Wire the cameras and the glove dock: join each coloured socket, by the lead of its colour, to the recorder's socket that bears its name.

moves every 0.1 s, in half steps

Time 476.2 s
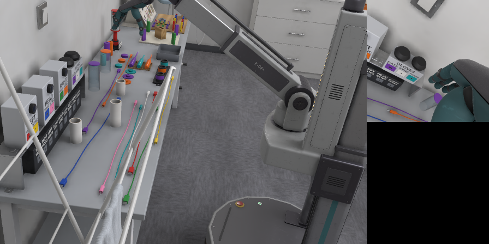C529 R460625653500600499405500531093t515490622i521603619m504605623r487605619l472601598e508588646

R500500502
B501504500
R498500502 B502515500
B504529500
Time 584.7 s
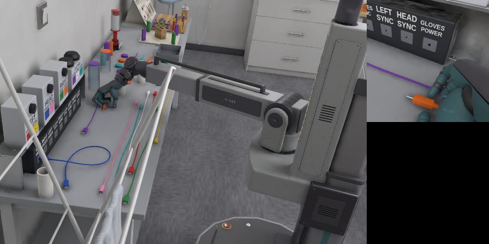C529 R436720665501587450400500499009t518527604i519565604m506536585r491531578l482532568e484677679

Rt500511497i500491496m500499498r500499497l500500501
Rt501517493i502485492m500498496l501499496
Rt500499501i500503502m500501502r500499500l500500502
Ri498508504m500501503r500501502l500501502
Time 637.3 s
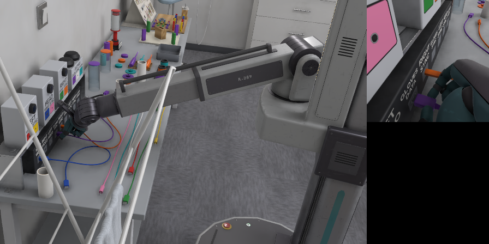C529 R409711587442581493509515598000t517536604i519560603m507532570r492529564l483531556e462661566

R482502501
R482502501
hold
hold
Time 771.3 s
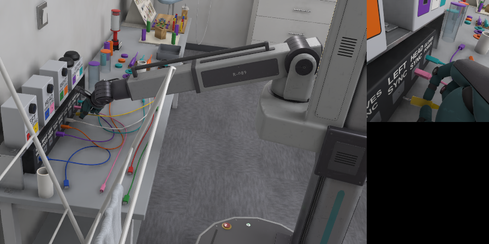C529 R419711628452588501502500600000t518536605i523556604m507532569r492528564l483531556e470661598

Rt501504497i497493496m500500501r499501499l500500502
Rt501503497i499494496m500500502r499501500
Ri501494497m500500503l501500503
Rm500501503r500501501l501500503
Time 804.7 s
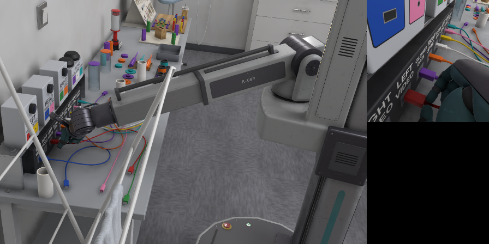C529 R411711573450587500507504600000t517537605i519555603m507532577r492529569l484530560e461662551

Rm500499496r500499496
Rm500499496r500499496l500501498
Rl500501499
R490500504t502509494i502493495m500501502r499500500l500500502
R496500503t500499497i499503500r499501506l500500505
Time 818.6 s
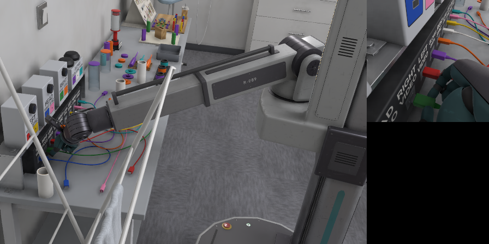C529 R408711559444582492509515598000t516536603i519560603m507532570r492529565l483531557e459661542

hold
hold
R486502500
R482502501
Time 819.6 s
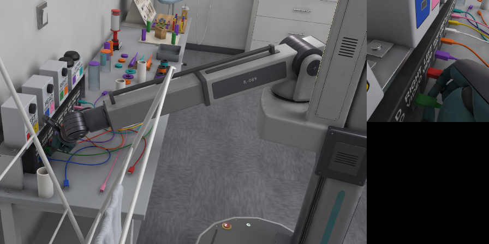C529 R406711559444582492510516598000t515537603i519561603m507532570r492529564l483531557e457661542

R488502500t507527480i507472476
R492502501t506520486i505477484m500500503r499500502l500500502
R498502500t504506497i502492496m500501507r499500503l500501509
R500502502t503493501i499504501m499502512r499501509
R502498502t502491502i499507502m499504513l500501511
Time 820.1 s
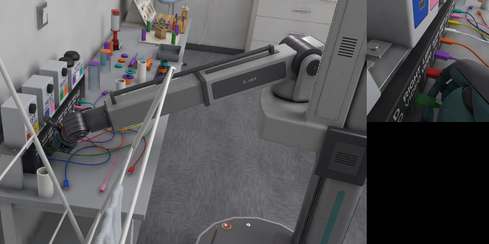C529 R406711559444582492509516598000t516535603i519562604m507533577r492529569l482531563e458661542

R511486502t501490502i498507502
R523472502t501495500m500502505r500501503
R533460505t500499499i499501500r500501503
R539454504i500499500r500501503l501501502
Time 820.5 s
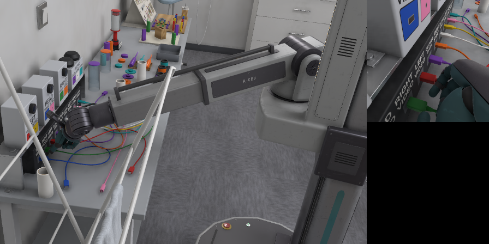C529 R410706560444582492509516598011t518527604i517568606m506536586r491531576l482531569e462656543

R551452502
R563452502t500501500
R577456499
R585456498
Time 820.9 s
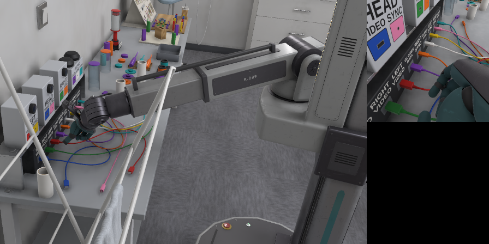C529 R423696559444582492509516598009t517528604i517568606m506536586r491531578l482532570e475647543

R588458495
R584462496
R567470499
R546478498
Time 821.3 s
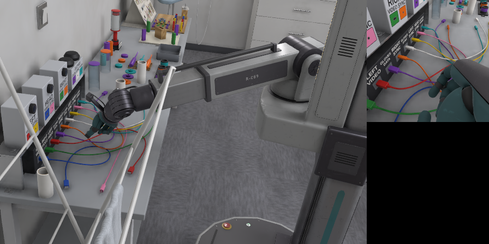C529 R441688558444582492509516598009t517528604i517568606m506536586r491531578l482532570e493640543

R522488500
hold
hold
hold
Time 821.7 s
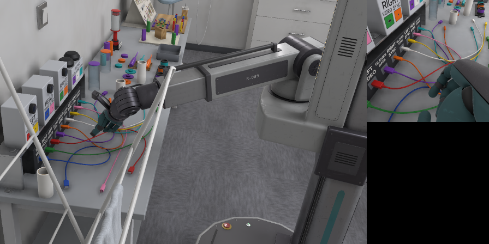C529 R444687558444582492509516598009t517528604i517568606m506536586r491531578l482532570e496638543

hold
hold
B501504500
B503516500
B505529500
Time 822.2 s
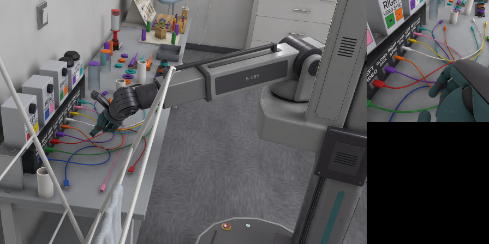C529 R443686556444582492509516598009t517528604i517568606m506536586r491531578l482532570e494638541

B506534500
B505526500
hold
hold
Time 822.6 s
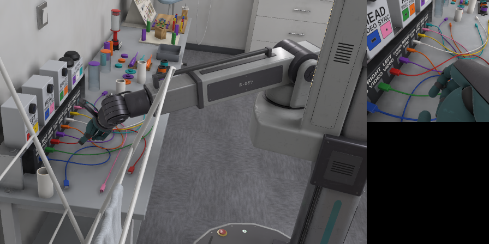C529 R437687545444583492509515598009t517528604i517568606m506536586r491531578l482532570e489638532

hold
hold
hold
hold
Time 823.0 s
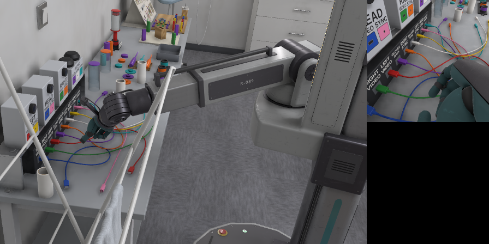C529 R438687547444583492509516598009t517528604i517568606m506536586r491531578l482532570e489638532

hold
R502500502500492500500i500499500
R506502501502484500500
R510504500502474502500t500504498i501494497m500500499r500500498l501500499
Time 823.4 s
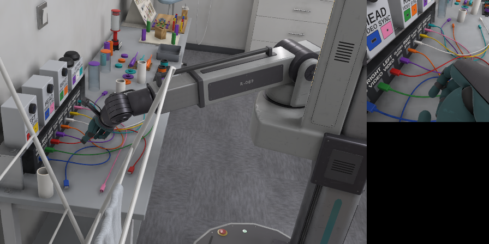C529 R438687546445583489503515599008t517528604i518567606m506536586r491531578l482532570e491639533

R511504502502466502500t500501500i500498499m500500501r500500499l500501501
R512504502502462502500t500503499i500497499m500500501l500501500
R514506500502462502500t500500501i500502501l500500501
R514506500504462501500
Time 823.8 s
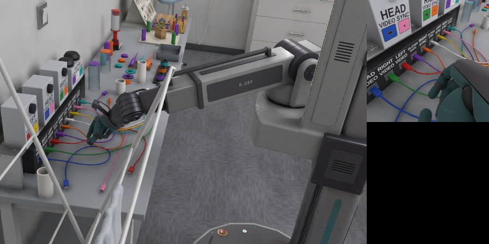C529 R441688545448582477477513597004t517531603i518564604m506536587r491531578l481532570e500640539

R512506500504462501500
R512504500503462504500
R512504500503464504500
R512506500502464502500
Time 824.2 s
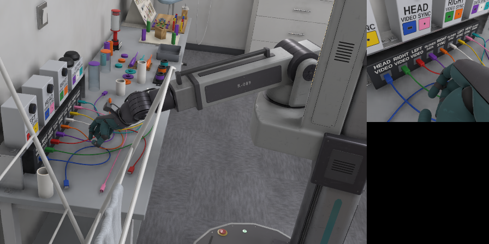C529 R444689544455582466451509587006t517530604i518566605m506536587r491531578l481532570e507641546

R512506500502462502500
R512504500502462502500
R512504502504462501500
R510506500504462501500
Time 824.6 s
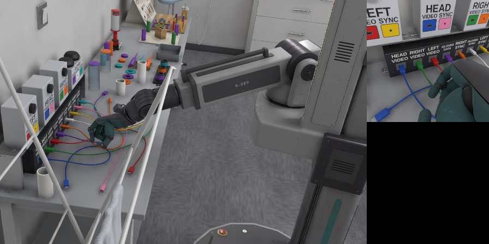C529 R447690544463583458432507573006t517530604i518566605m506536587r491531578l481532570e511642554

R510506500502462502500
R512506498502462502500
R512504500504462501500
R510504500504462501500
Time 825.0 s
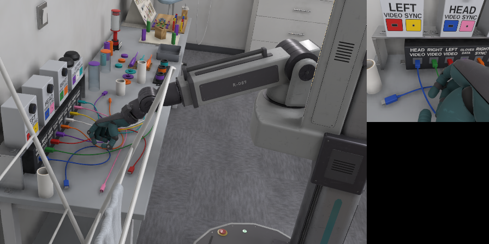C529 R450692543476584451412504548006t517530604i518566605m506536587r491531578l481532570e512643561

R510506498504462501500
R512506498502462502500
R512506498502460502500
R512506498504460501500
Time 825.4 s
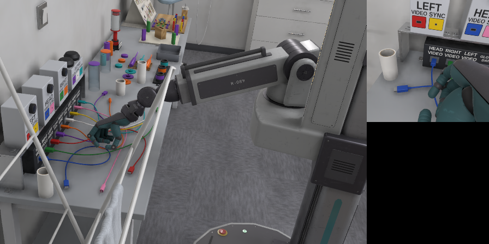C529 R453693542489585448402501522006t517530604i518566605m506536587r491531578l481532570e510644567

R512508496504462501500
R509520490502464502500
R508540485502466500500
R504562477502476500500
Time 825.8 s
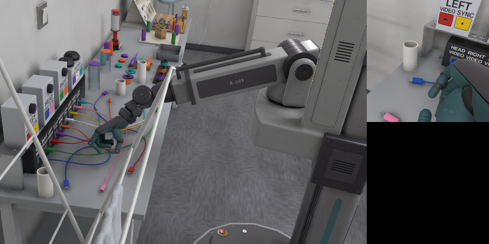C529 R456696540501586449400500499006t517530604i518566605m506536587r491531578l481532570e506648571

R501574471500488500500
R500568474500496500500
R499554482
R499530492
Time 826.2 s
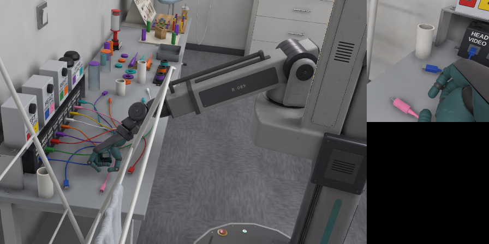C529 R456711534505587450401500490006t517530604i518566605m506536587r491531578l481532570e504660567

hold
hold
hold
hold
R502504488500506500500
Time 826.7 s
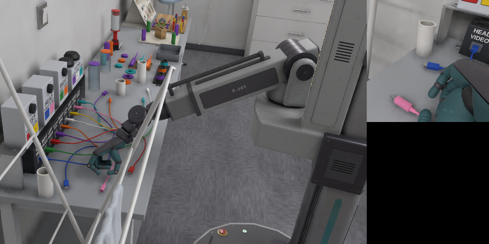C529 R456713533505587450400500490006t517530604i518566605m506536587r491531578l481532570e504661567

R504510473500512500500
R507514466500514500500
R505516471500512500500
R503518479500508500500
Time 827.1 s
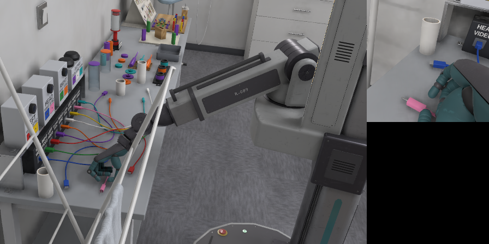C529 R457715528501587450400500498006t517530604i518566605m506536587r491531578l481532570e507663559

R500520490500504500500
R499520496
R500516498
R500510500
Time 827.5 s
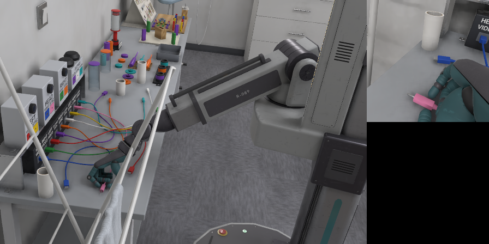C529 R457720525500587450400500501006t518530604i518565605m506536587r491531578l481532570e507667557

hold
hold
Rt500503500i500497500
Rt500505500i500496500
Ri500496500
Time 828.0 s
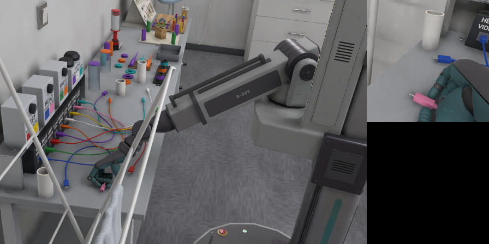C529 R457720525500587450400500501001t518534604i519563604m506536587r491531578l481532570e507667557

R498502500i500496500
Ri500496500
Rt499501501i500496500
Rt500500499i501498499m500500499
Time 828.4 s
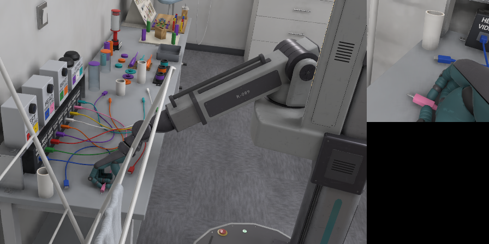C529 R457720525500587450400500501000t518535604i519559604m506536587r491531578l481532570e507667557

Rt500507496i501492495m500499497r500499497l501500497
Rt501513492i503487491m500498496r500499496l502499496
Rt501512493i503488492m500498496r500499496
Rt501509495i502491495m500498496r500499496l502500496
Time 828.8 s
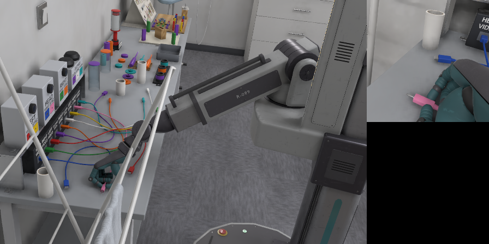C529 R457720525500587450400500501000t518536603i519557603m506534583r492530574l483531566e507667557

Rt501508496i502493496m500498496r500499496l502500496
Rt500504497i501496498m500499496r500499496
Rt500505497i501494497m500499496r500499496l501499496
Rt500503497i500495497m500499496r500499496l500499496
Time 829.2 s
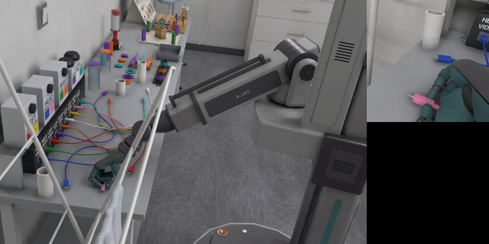C529 R457720525500587450400500501000t519537603i520559604m507533578r492529570l484530561e507667557

R498496502t500504497m500499496r500499496
R498486502t500503498m500499496r500499496l500500498
R498478502m500500496r500500496l501501498
R500476502
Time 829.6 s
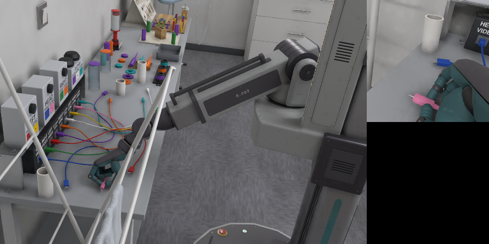C529 R457717525500587450400500501000t519537603i519559603m507532573r492528566l483530558e507665557

R500482502m500500497r500500497
hold
Rm500501498r500500497
hold
hold
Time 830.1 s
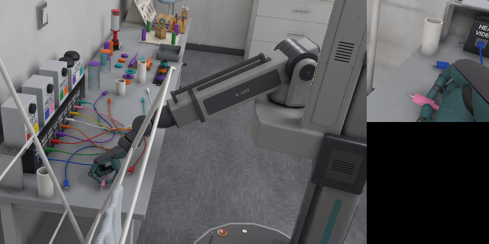C529 R457715525500587450400500501000t519537603i519559603m507533570r492528564l484531557e507663557

R498482502t500506497i501492496
R498462502500502500500
R501450506498508500500
R502450510498516500500
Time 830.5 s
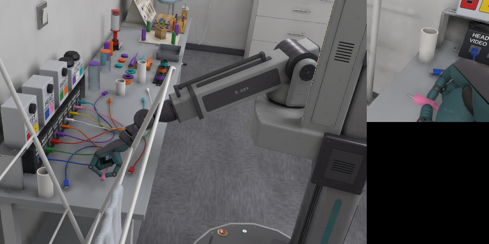C529 R457708525498587450400500505000t518537603i519558604m507533570r492528564l484531556e509657557

R502448514500526500500
R503450516502534498500
R496452515500536500500t501507496i502491495l500500501
R488456512500536500500t501509495i502490494
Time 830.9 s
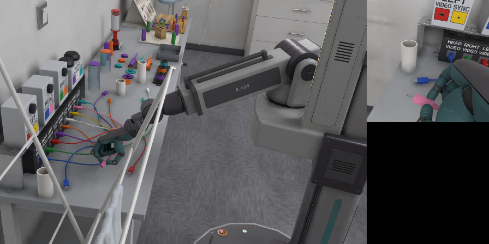C529 R457697528486587452404500528000t518537603i519558604m507533570r492528564l483531556e514648554

R482458511500536500500t501511494i502488493
R482458511500538500500t501512493i502487492
R484456511500538500500t501514492i502486491
R486454513500538500500t502516489i500485489
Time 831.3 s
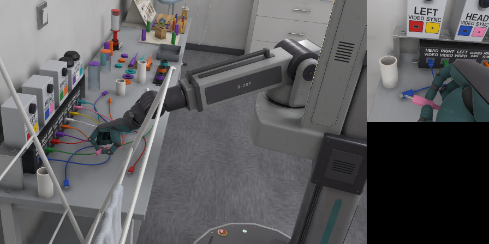C529 R454689530476587457413501550000t517537604i521557603m507533570r492528564l483531557e514640548

R490452514500538500500i501486490
R494450515500538500500
R497452521500538500500t503516489
R501456530500536500500
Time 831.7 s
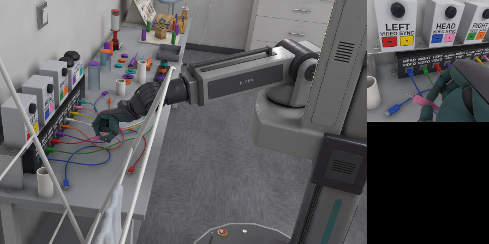C529 R452677534464587466433501574000t518537604i519557603m507533570r492528564l483531557e514632542

R501462542502536500500
R499468555502538500500
R491476566500538498500
R480484572500536498500
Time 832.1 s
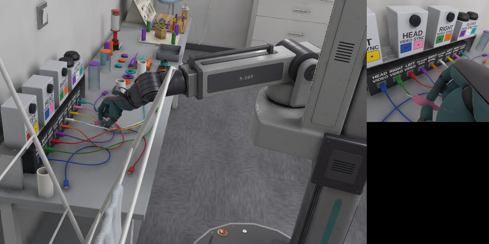C529 R451671547457587477455501589000t518537604i519557603m507533570r492528564l483531557e513626543

R464492577500536498500t503516488i503487491
R450498579502538500500
R443500581502538500500
R441500581502536500500
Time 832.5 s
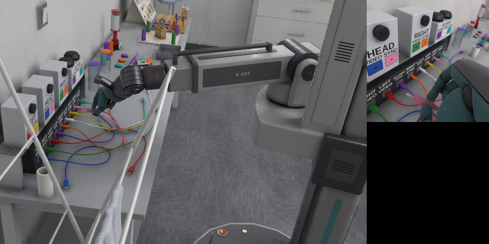C529 R441670564453588490481500598000t518537604i519557603m507533570r492528564l483531557e499625548

R441504581500536500500
R438508575500534500500
R441516559502526500500
R444524540502516500500
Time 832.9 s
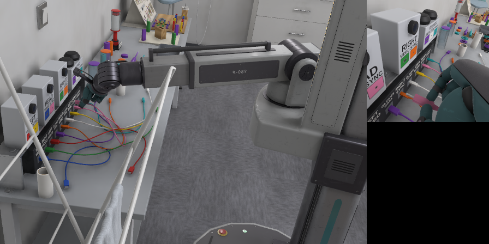C529 R428672578452588501502500600000t518537604i519557603m507533570r492528564l483531557e481627554

R447532523500508500500
R450536515500504500500t502512491i502491495
R455536508t501510493i501493497m500500499l501500500
R462530504t502509494i501494497
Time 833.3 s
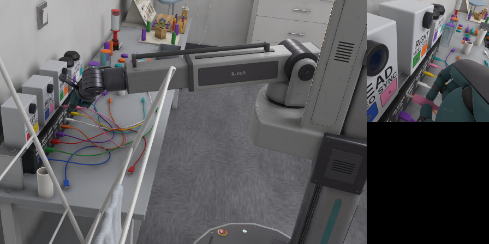C529 R418680580452588503505500600000t519537604i519558604m507533570r492528564l483531556e469634555

R478518504t501507495i500494497
hold
hold
hold
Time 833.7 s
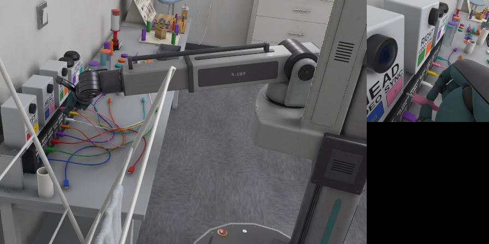C529 R416681581452588502505500600000t519537604i519558604m507533570r492528564l483531556e467636555

R490498502500494500500
R482498501500488500500
R480498501500490500500
R484498503500494500500
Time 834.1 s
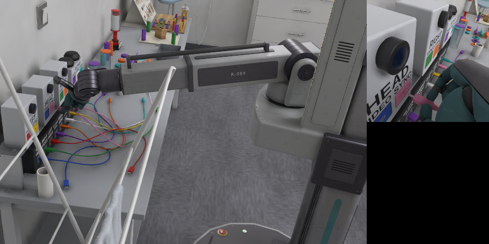C529 R413681580452588500499500600000t519537604i519558604m507533570r492528564l483531556e466635556

R486498502
R488500504498498500500
R492500503
Rt501509494i502492496
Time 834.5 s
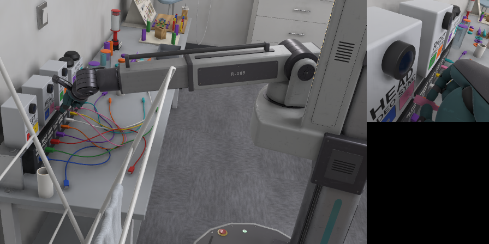C529 R411681581452588499498500600000t519537603i519558604m507533570r492528564l483531556e464635557

Rt501511493i502491495
Rt501512492i502489493
Rt502515490i502487491
R504500499t502516489i501486491
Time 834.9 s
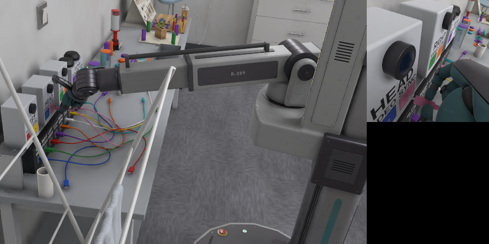C529 R411681581452588499498500600000t518537604i521557603m507533570r492528564l483531556e464635557

R510500500
Rt503516489l500500501
R502500502t502511492i501491495
Rt502509494i500494497
